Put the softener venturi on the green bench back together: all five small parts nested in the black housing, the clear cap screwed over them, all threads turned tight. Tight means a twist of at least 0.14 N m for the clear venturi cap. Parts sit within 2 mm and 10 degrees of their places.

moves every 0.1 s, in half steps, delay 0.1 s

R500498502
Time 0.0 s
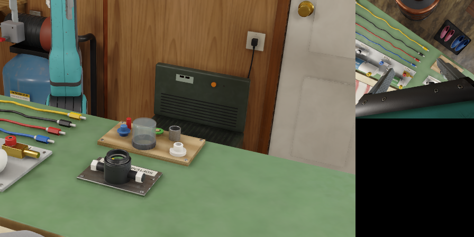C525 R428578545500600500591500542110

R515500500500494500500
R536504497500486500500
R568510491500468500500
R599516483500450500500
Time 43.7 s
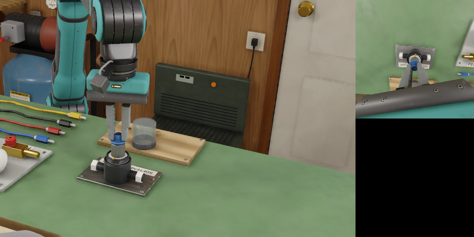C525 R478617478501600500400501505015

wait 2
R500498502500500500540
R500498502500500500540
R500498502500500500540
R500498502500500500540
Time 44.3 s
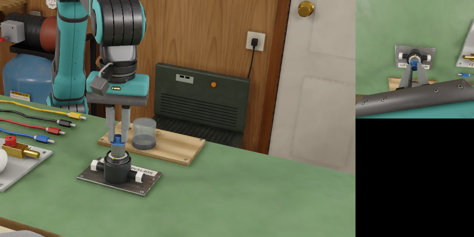C525 R478618478501600500400501505015

R500498502500500500540
R500498502500500500537
hold
hold
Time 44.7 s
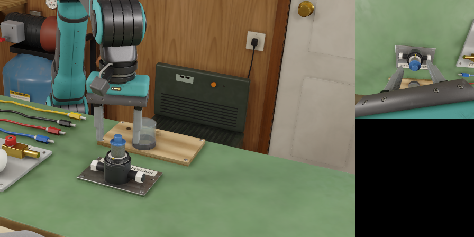C525 R478618478501600500400501505066

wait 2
R499494502
R499480504
R501464510
R511456536498498500500
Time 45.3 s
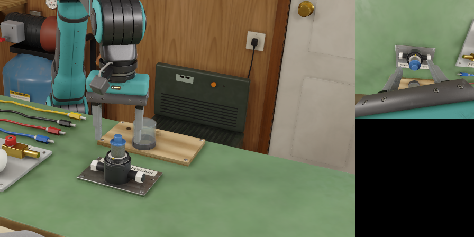C525 R478616479501600500400501505066

R522460569498496500500
R533474605500494500500
R538490626500492500500
R542510632500492500500
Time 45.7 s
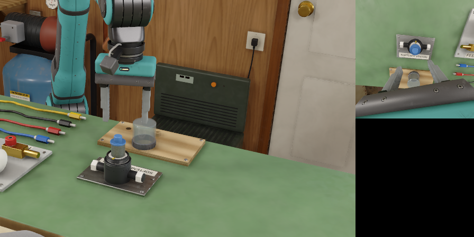C525 R482611490500600500400500503066

R538524626500492500500
R532536603500492500500
R524542578
R514542546
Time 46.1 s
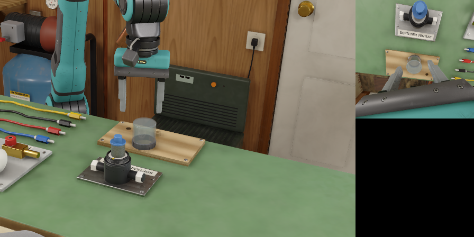C525 R488616510500600499400500498066

R506534523
R500522508
R499512502
hold
